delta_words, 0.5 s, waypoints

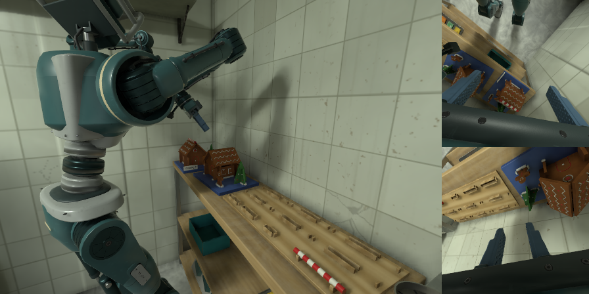R -65 104 835, 60 80 -4, -18 19 96, 36. L -332 -62 942, 0 100 0, -79 0 62, 110. Base. Camera 385, 0 22 98, 100 0 0

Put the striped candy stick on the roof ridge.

R right 6 up 59 near 71 tipaway 11 cw 17 tipleft 12 L right 0 B500500500
